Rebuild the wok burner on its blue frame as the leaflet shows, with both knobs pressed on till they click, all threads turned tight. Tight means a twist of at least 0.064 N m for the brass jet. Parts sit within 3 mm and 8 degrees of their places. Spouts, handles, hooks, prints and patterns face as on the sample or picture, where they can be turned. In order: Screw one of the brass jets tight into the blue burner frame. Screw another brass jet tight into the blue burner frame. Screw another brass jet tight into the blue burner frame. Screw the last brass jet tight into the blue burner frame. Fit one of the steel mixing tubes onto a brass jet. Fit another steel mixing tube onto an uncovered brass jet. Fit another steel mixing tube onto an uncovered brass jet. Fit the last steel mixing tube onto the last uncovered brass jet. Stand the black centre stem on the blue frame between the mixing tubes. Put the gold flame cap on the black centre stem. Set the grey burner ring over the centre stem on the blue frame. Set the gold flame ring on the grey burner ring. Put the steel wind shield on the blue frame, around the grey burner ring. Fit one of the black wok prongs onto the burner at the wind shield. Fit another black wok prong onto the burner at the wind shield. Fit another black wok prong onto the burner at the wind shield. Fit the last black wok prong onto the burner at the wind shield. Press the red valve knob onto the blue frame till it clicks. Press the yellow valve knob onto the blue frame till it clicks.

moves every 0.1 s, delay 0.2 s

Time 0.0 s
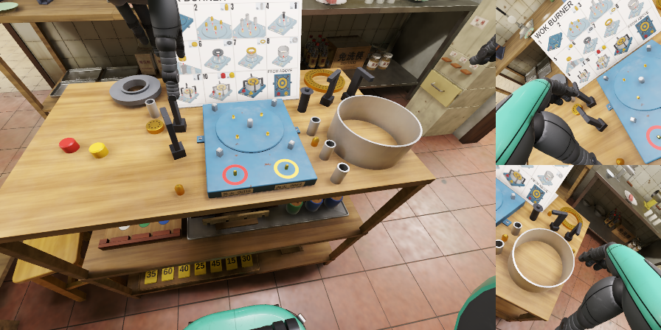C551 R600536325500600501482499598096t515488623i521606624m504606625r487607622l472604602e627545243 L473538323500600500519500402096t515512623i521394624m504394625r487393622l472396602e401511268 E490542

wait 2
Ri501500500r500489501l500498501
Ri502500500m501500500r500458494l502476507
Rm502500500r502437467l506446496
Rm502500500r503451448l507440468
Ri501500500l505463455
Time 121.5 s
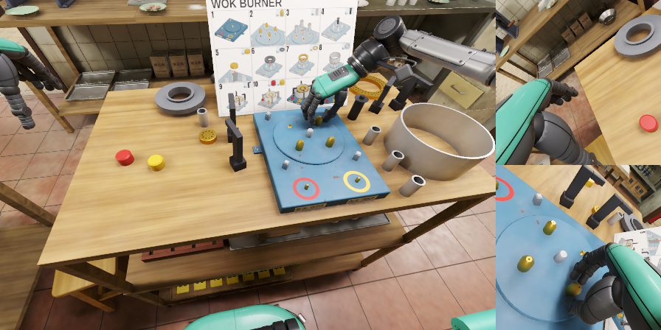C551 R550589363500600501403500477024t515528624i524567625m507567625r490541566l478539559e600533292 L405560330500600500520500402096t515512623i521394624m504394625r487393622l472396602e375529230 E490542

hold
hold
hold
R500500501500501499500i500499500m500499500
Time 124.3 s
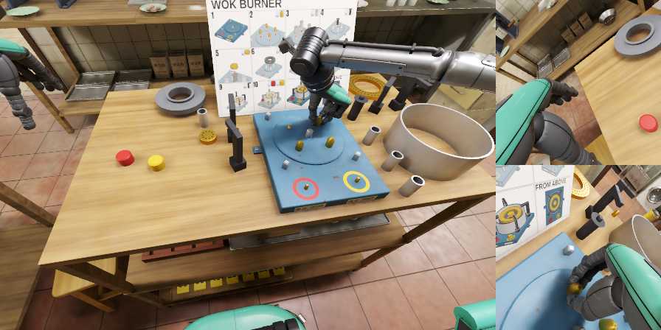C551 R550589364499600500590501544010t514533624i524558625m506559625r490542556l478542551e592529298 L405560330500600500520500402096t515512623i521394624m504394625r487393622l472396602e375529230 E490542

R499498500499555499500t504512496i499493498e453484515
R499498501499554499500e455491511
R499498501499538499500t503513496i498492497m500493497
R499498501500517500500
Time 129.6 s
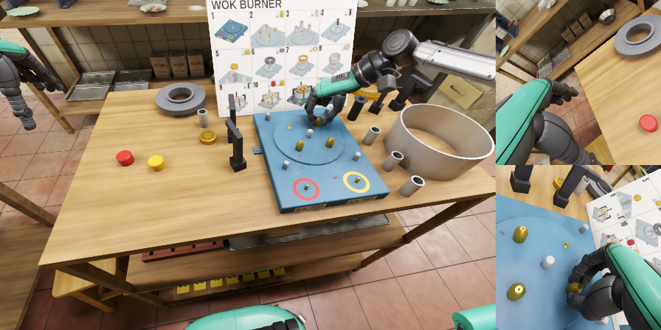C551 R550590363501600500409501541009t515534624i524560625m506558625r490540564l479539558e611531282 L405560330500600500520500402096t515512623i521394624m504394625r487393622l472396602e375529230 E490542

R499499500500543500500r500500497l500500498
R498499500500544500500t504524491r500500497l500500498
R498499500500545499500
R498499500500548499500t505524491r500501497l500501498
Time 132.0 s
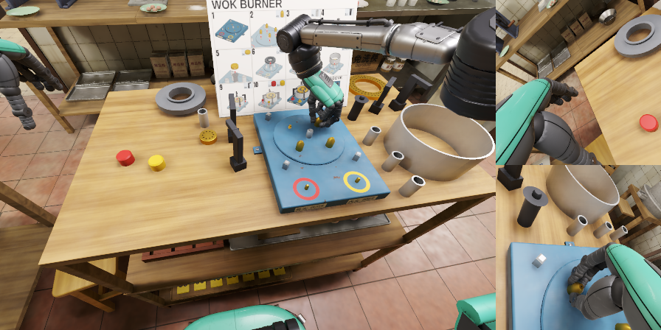C551 R550590364499600500589500455007t511536623i524557624m506560625r490543556l478542551e570524305 L405560330500600500520500402096t515512623i521394624m504394625r487393622l472396602e376529230 E490542

Rt500499500m500501500
R500498499500500500500t500499500i500502500m500502500
R500488499500496500500t501499500i500502500m500502500
R502475500500490500500t500498500i500503500m500503500e508483496
R510462502501485500500t502491500i500510501m500508500r500498503l501498502e515472492
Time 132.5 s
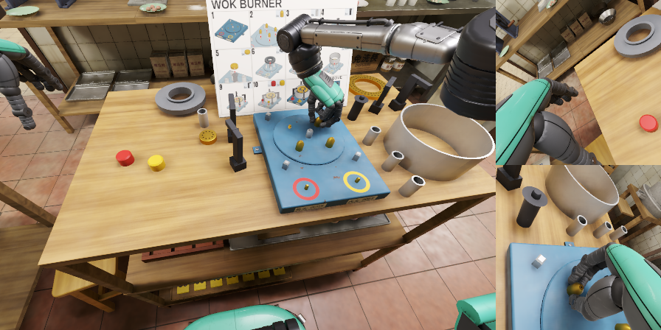C551 R550589364499600500589500455012t511533624i524558624m506562626r490543556l478542551e570524305 L405560330500600500520500402096t515512623i521394624m504394625r487393622l472396602e375529230 E490542

R520458504500481500500t503486500i500515501m500512500r500497504l500499503e521470488
R534466508500479500500t503487501i499514501m500511500r500498506l501498506e529477485
R545476511500478500500t502492500l500499504
R552487512500478500500
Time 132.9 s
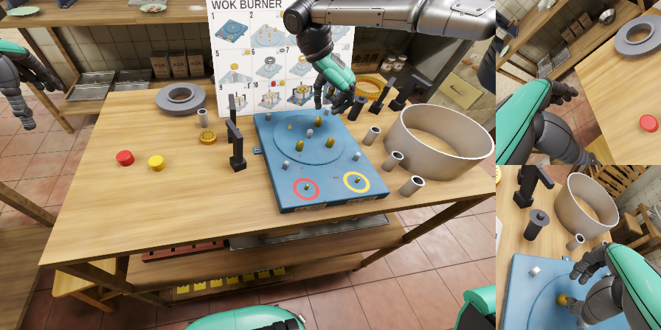C551 R553579364500600500595501469024t512527624i525566625m506568626r490542558l478541552e576515303 L405560330500600500520500402096t515512623i521394624m504394625r487393622l472396602e376529230 E490542

R554492513500478500500r500500502l500500502
R555494512500478500500m501501500r500500502
R554494512500478500500r500500502
R554494512501478500500r500500502l500500501
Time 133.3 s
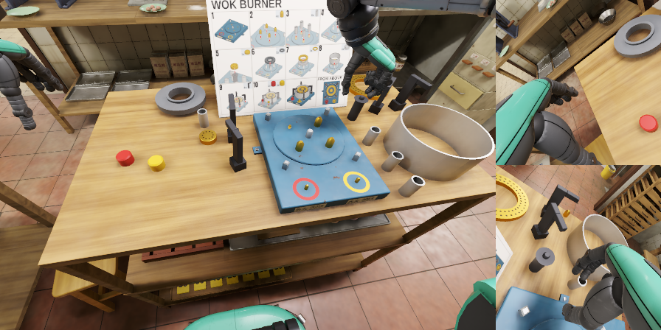C551 R573570369499600500600501504044t515517624i524577626m506577626r490540563l478540557e590512296 L405560330500600500520500402096t515512623i521394624m504394625r487393622l472396602e375529230 E490542

R554495513501478500500
R555495513501478500500e524505480
R554495513501479500500l501500501e521505479
R554494512501478500500e518506482
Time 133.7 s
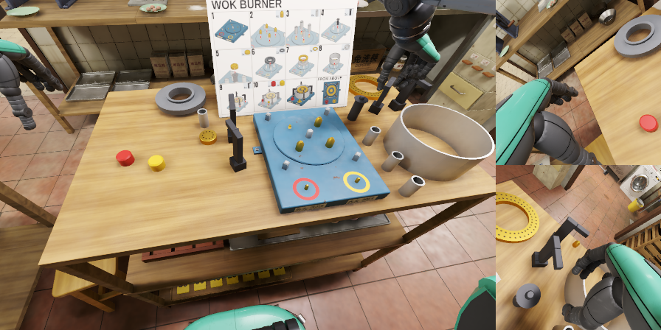C551 R595568375499600499594501534045t515517624i524577626m507578626r490540566l478540559e604514287 L405560330500600500520500402096t515512623i521394624m504394625r487393622l472396602e375529230 E490542

R554495512501478500500e514507486
R555497513501478500500
R554501513501478500500
R548515511501478500500
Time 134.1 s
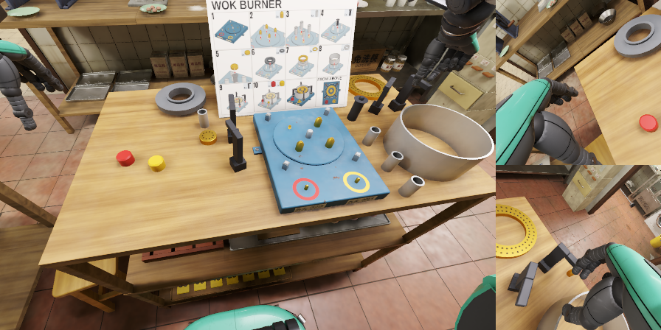C551 R617566380500600499579501561045t515517624i524577626m507578626r490540566l479540559e611516280 L405560330500600500520500402096t515512623i521394624m504394625r487393622l472396602e375529230 E490542

R539529510501479500500
R526543506501479500500
R513547503501480500500
R504542501501484500500
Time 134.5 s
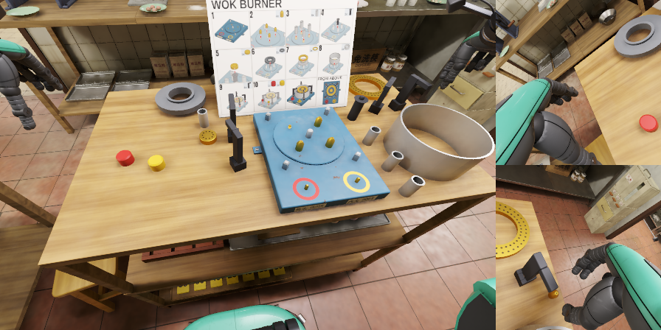C551 R637571385500600499557501582045t515517624i524577626m507578626r490540566l479540560e612521280 L405560330500600500520500402096t515512623i521394624m504394625r487393622l472396602e375529230 E490542

R500530501501488501500
R499516500
R500506500501498500500
hold
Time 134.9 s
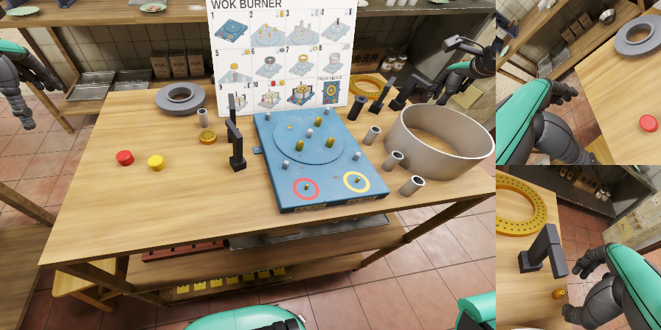C551 R640587385500600500536500593045t515517624i524577626m507578626r490540566l479540560e611528281 L405560330500600500520500402096t515512623i521394624m504394625r487393622l472396602e375529230 E490542

hold
hold
R499506499t500505501i500494500m500494500
R498513499499500501500
R499517500t500505500i500494500m500494500
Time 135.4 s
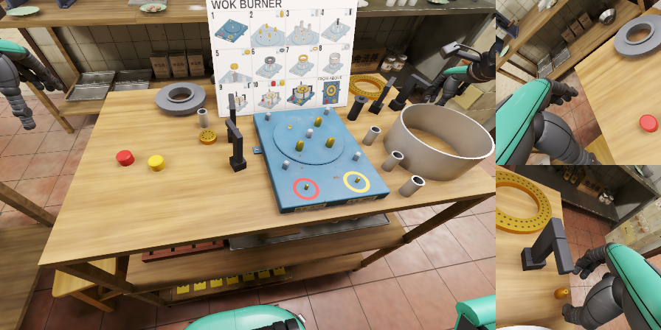C551 R640589386501600500534499594045t515517624i524577626m507578626r490540566l479540560e612529281 L405560330500600500520500402096t515512623i521394624m504394625r487393622l472396602e375529230 E490542

R499516500t500505500i500494500m500494500
R499514500t500505500i500494500m500494500e497502502
R500512499t500505500i500494500m500494500
R500507500t500505500i500494500m500494500
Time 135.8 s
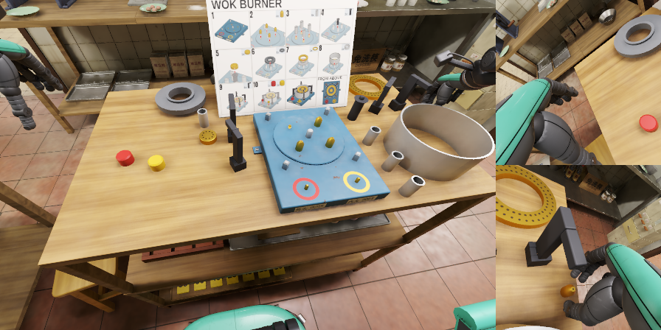C551 R640595385500600499534501594032t515522625i524569626m507570626r490540566l479540560e611531282 L405560330500600500520500402096t515512623i521394624m504394625r487393622l472396602e375529230 E490542

Rt500506500i500494500m500494500
Rt500505500i500494500m500494500
Rt500506500i500494500m500494500
Rt500501499i500493499m500494499
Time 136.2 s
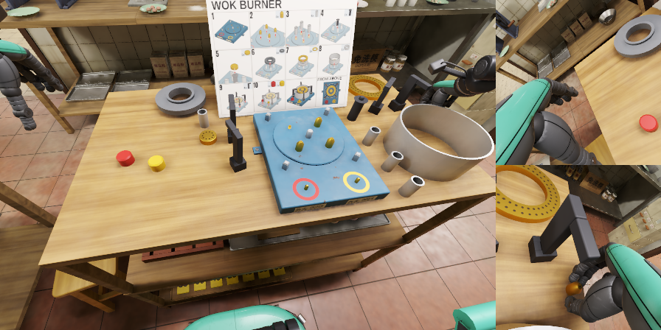C551 R639598386500600500534501594017t515529625i524561626m507562626r490540566l479540560e610532283 L405560330500600500520500402096t515512623i521394624m504394625r487393622l472396602e375529230 E490542

Rt500506498i500497498m499497498
Rt501515495i499495497m499495496r500500498l500500498
Rt502524492i498493497m499492496r500500497
Rt502523492i498491497m500491496r500500497l500500497
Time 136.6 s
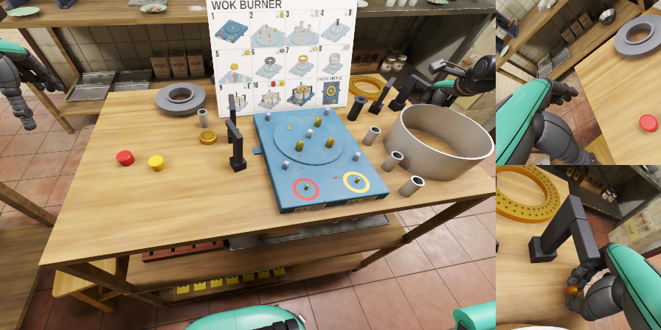C551 R639598386500600500534500594012t515530625i524556626m507557626r490540566l479540560e610532283 L405560330500600500520500402096t515512623i521394624m504394625r487393622l472396602e375529230 E490542

Ri497489496r500500497
Rt502520493m499489495r500500497l501501498
R500493500501497500500r500500497l501501498
R500482500501492500500r500500497l500501498
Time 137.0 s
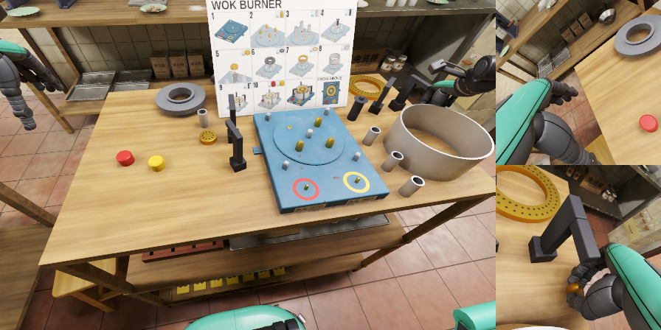C551 R639598386500600500534501594009t515534624i524558626m507558625r490540562l479540556e610532283 L405560330500600500520500402096t515512623i521394624m504394625r487393622l472396602e375529230 E490542

R500467500500485500500
R500454500500480500500r500501497l500500498
R497447500500477500500
R493445499500475500500l500501498
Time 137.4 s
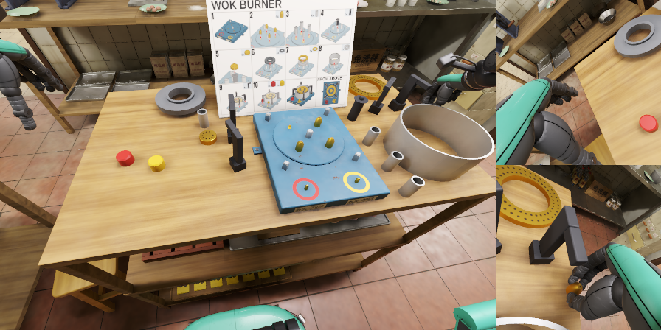C551 R640592386500600500524500597009t515533624i523558625m505558625r490540559l479541554e611531282 L405560330500600500520500402096t515512623i521394624m504394625r487393622l472396602e375529230 E490542

R482451497500474500500
R468462493500475500500r499501499l500501499
R456477489500475500500e513490485
R449491487499475501500e512495484
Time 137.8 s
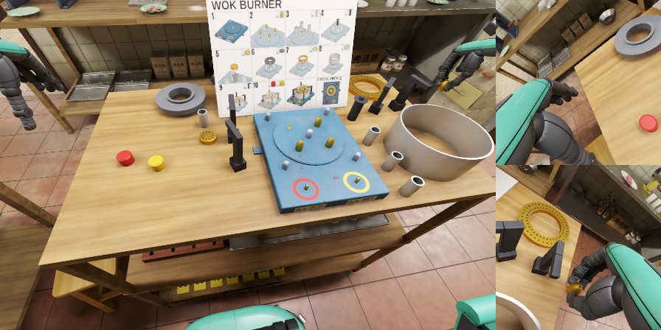C551 R636571385500600500491500600009t515533624i523558625m505558625r490541557l478542552e609526284 L405560330500600500520500402096t515512623i521394624m504394625r487393622l472396602e375529230 E490542

R446502486499475501500t501520493r500502499e510500487
R445507487499475501500
R445507487500475501500
R445508486500475501500
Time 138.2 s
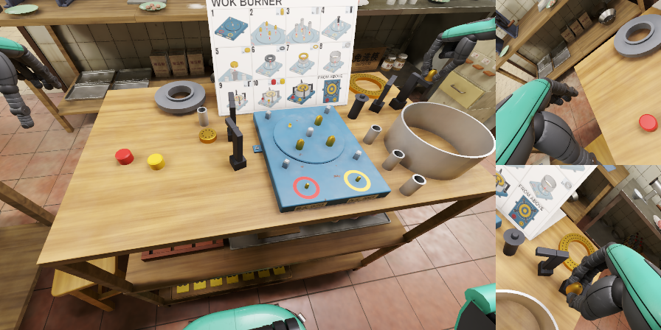C552 R617565380500600500457500590009t515533624i523558625m505558625r490542556l478542551e614523278 L405559330500600500520500402096t515512623i521394624m504394625r487393622l472396602e375529230 E490542

R445507487500475501500
R445508487499475501500
R445508487499475501500e493499509
R446507487500475500500
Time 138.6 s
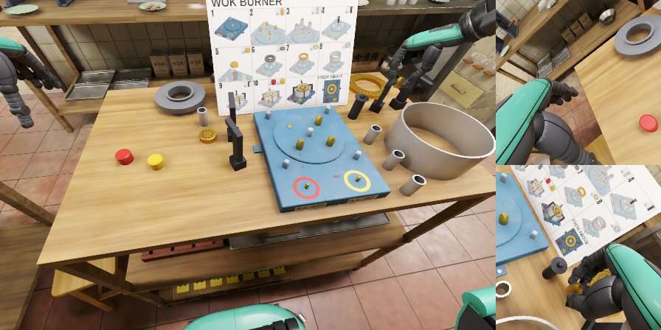C552 R595567375500600501429500570009t515533624i523558625m505558625r490543556l478542551e615525277 L405559330500600500520500402096t515512623i521394624m504394625r487393622l472396602e375529230 E490542

R446506487500475500500
R446508487499475501500
R446506488499475501500
R445506488500475501500e482499519
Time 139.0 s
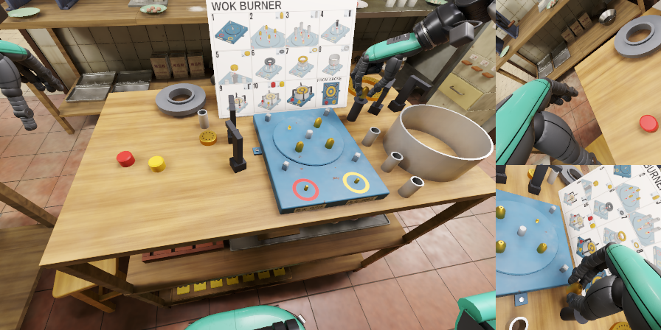C551 R573572370501600500409500541009t515533624i523558625m505558625r490543556l478542551e611526281 L405560330500600500520500402096t515512623i521394624m504394625r487393622l472396602e375529230 E490542

R446506487500475501500e479499521
R446506487500476501500e476500522
R449509488500476500500e474504521
R453515489500476500500e471505521
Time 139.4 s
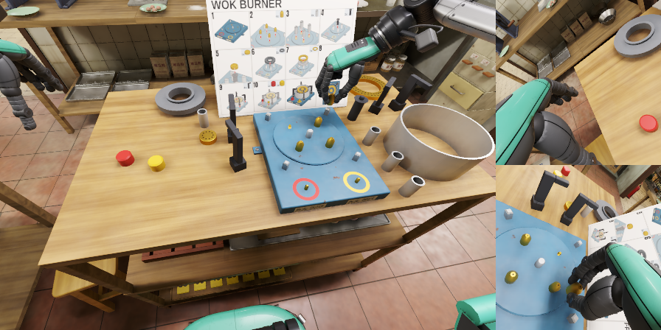C551 R551574365500600500400500506009t515533624i523558625m505558625r490543556l478542551e604526289 L405560330500600500520500402096t515512623i521394624m504394625r487393622l472396602e375529230 E490542

R464521491500479500500
R480523495500484501500
R494520498500490501500
hold
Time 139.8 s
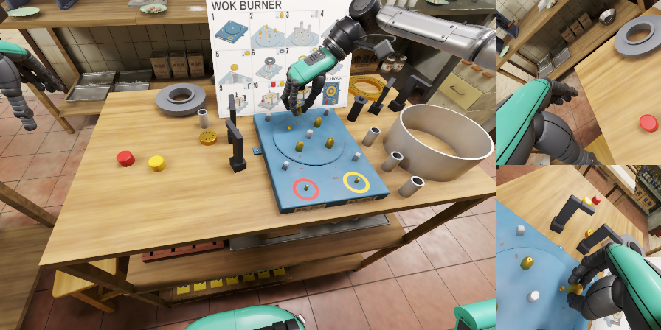C551 R532580360501600500404501474009t515533624i523558625m505558625r490543556l478542551e593528297 L405560330500600500520500402096t515512623i521394624m504394625r487393622l472396602e376529230 E490542

R500501500
hold
hold
R500503499
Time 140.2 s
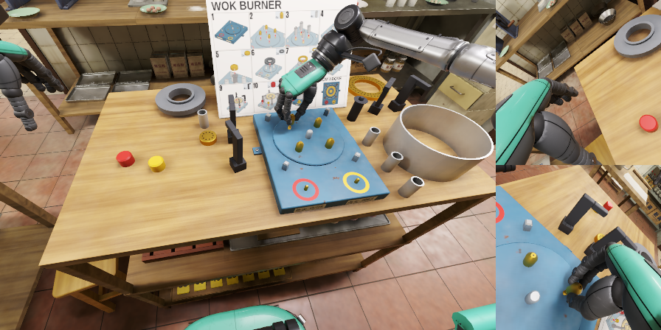C551 R530585360500600500406500465009t515533624i523558625m505558625r490543556l478542551e590531299 L405560330500600500520500402096t515512623i521394624m504394625r487393622l472396602e375529230 E490542

R500506499
R500507499t500520493i498488495m500491495
R500505500
R500505500
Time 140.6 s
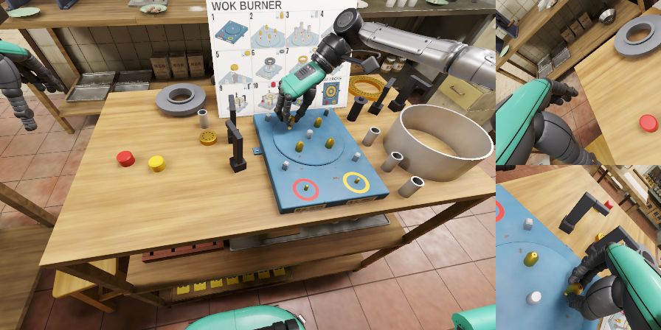C551 R530587360500600500406500465009t515533624i523558625m505558625r490543556l478542551e590532299 L405561330500600500520500402096t515512623i521394624m504394625r487393622l472396602e375529230 E490542

R500505500
R500505499
R500504499
hold
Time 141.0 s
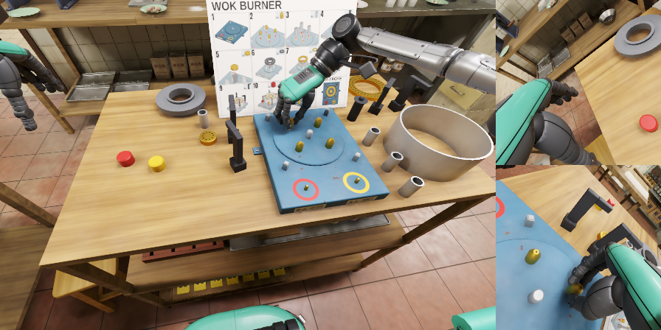C551 R530589360500600500406500465009t513533624i523557625m505558625r490543556l478542551e590533299 L405560330500600500520500402096t515512623i521394624m504394625r487393622l472396602e375529230 E490542

hold
R500500500500505499500t504523491i498488495m500489495
R500500500499511499500t504524491
R500499501500521500500i497487495e517495491
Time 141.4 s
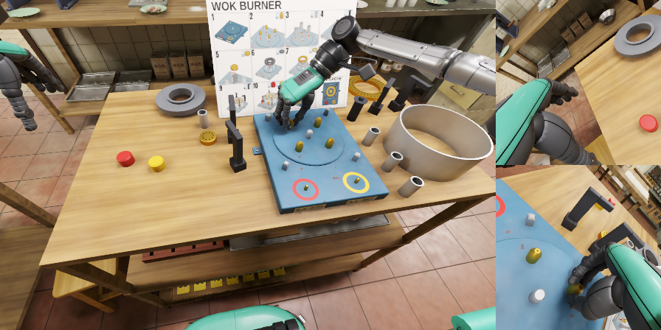C551 R530590360500600500406500466008t513533624i524556625m505558625r490543556l478542551e590533299 L405560330500600500520500402096t515512623i521394624m504394625r487393622l472396602e375529230 E490542

R500499501500530500500
R500499500500541499500
R500499500500549499500e530487476
R500499500501549500500
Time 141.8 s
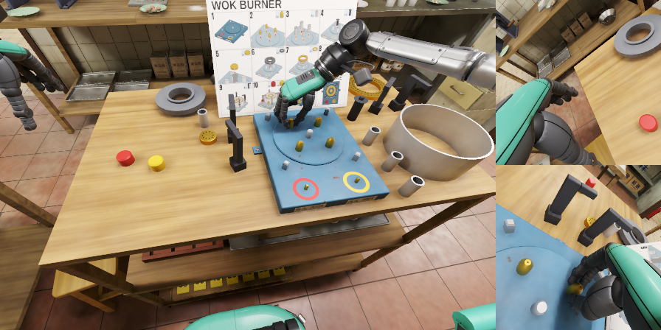C551 R531589360501600499400501498008t513534624i524557625m505558625r490543556l478542551e596531295 L405560330500600500520500402096t515512623i521394624m504394625r487393622l472396602e375529230 E490542

R500499500501545500500
R500499500500542500500t505524491
R500500500500541500500
R500500499500541500500
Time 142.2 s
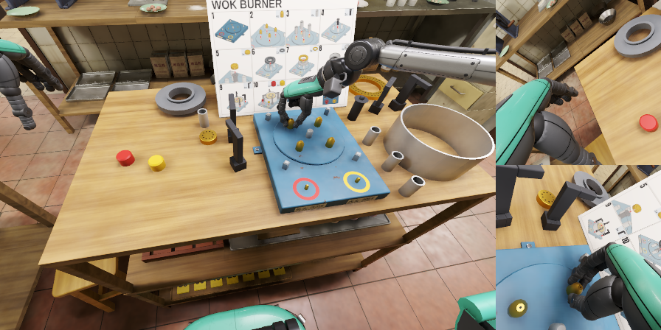C551 R530589360501600500420501559008t513534624i524557625m505558625r490543556l478542551e606526287 L405560330500600500520500402096t515512623i521394624m504394625r487393622l472396602e375529230 E490542

R500500499500544500500
R500500500499547499500
R500500500499550499500e479493518
R500500500500553499500
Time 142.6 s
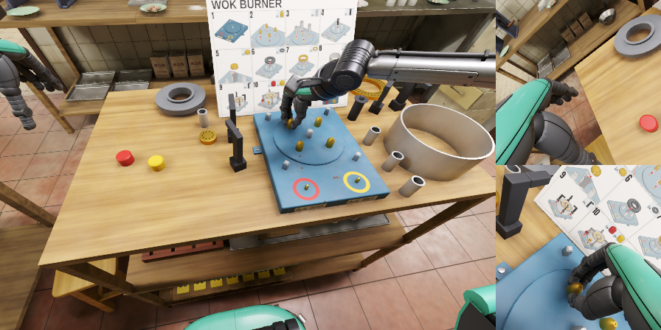C551 R530589359499600500466500594008t513534624i524557625m505558625r490543556l478542551e607522286 L405560330500600500520500402096t515512623i521394624m504394625r487393622l472396602e375529230 E490542

R500500500500555498500
R500500500499556498500e459498527
R500500500499555499500
R500500500499555499500e453501523
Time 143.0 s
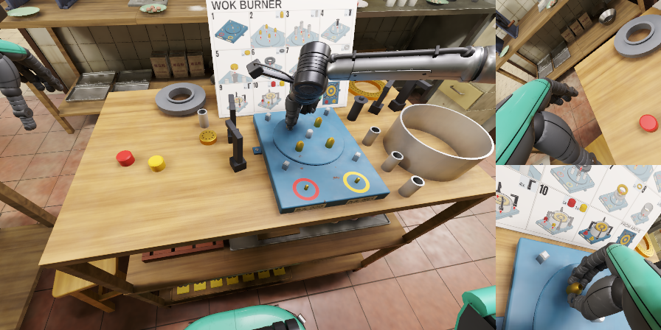C551 R530589360499600501537500593008t513534624i524557625m505558625r490543556l478542551e596521294 L405560330500600500520500402096t515512623i521394624m504394625r487393622l472396602e375529230 E490542

R500500500499555499500t506524490i497486494
R500500500499556498500
R500500499498555499500e456507513
R499500499498555499500e455499509
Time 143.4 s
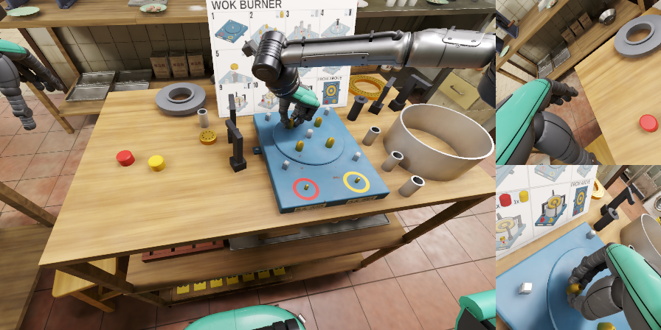C551 R530589360499600501591500542008t513533624i523557625m505558625r490543556l478542551e579521303 L405560330500600500520500402096t515512623i521394624m504394625r487393622l472396602e375529230 E490542

R499500499499555499500e455496506
R499500500499555499500e460505503
R499499500500543500500
R499500500500523500500
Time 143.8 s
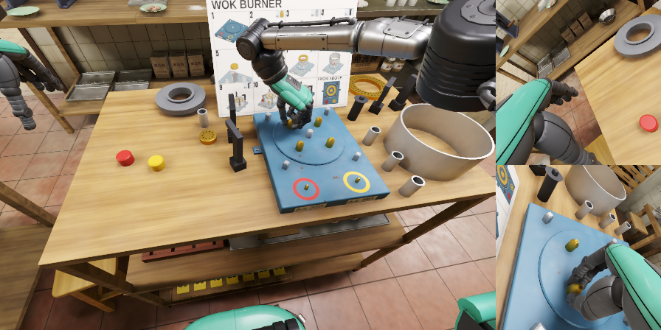C551 R530589360500600501594500467008t514534624i523557625m505558625r490543556l478542551e562522307 L405560330500600500520500402096t515512623i521394624m504394625r487393622l472396602e375529230 E490542

hold
hold
hold
R500499500500498501500t502512496i499492497m500494497
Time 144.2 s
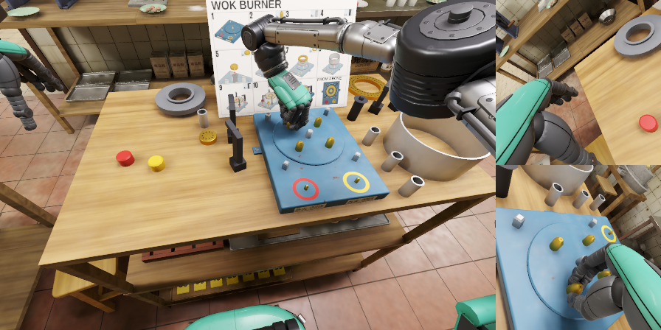C551 R530589360501600501580500440008t514534624i523557625m505558625r490543556l478542551e554525307 L405560330500600500520500402096t515512623i521394624m504394625r487393622l472396602e375529230 E490542

R500499500500497501500t499500500i500499500m500499500
R500499500500494500500t500499500i500501500m500501500
R500499500499490500500t500499500i499501500m500501500
R500499499499480500500t500498500i499502500m500502500e509489498
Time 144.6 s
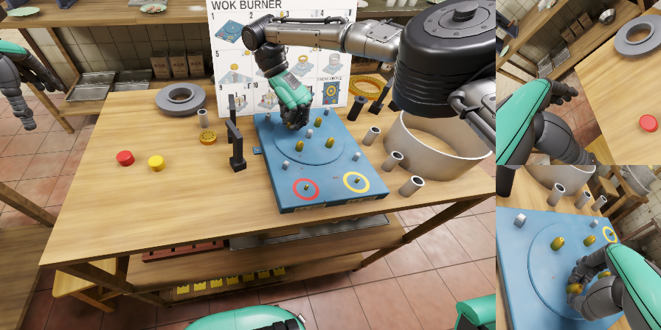C551 R530589360500600501582501442011t514532624i524559626m505559626r490543556l478542551e555525307 L405560330500600500520500402096t515512623i521394624m504394625r487393622l472396602e375529230 E490542

R500499499500468501500t500497500i499502500m500502500
R500499499500456501500t500494500i500507499m500507499r500498504l501498502
R500500499500448501500t501496500i500507499m501506500l500499503e531480493
R500500499500444501500t501498500i501504500m501504500r500498507l501498505
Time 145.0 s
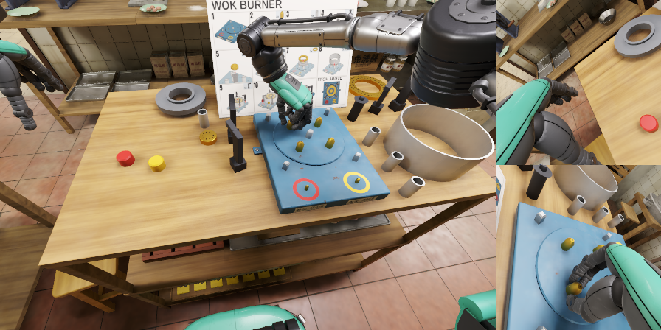C551 R530589360500600500596500473016t514530624i523562626m505561626r490543556l478542551e559521307 L405560330500600500520500402096t515512623i521394624m504394625r487393622l472396602e376529230 E490542

R500499499500444501500r500500504l500499503e539480487
R500500499500444501500r500500504l500500503
R500500499500443501500l500500502e543488481
R500500499500443501500r500500502e549499479
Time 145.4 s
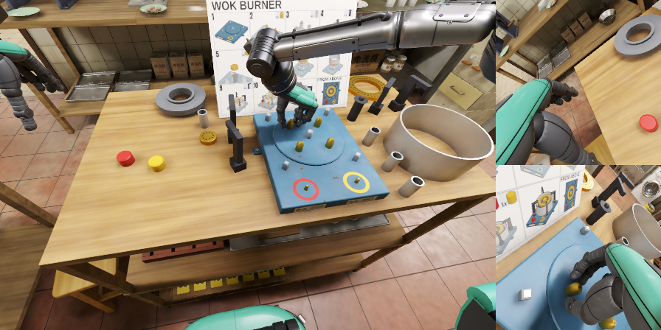C551 R530589360499600500592501539025t515527624i524567626m506567625r490541562l479540556e573514303 L405560330500600500520500402096t515512623i521394624m504394625r487393622l472396602e375529230 E490542

R501500499500443501500r500500502l500500501
R501499499501444501500l500500501
R501500499500445501500r500499501
R501500500500449502500
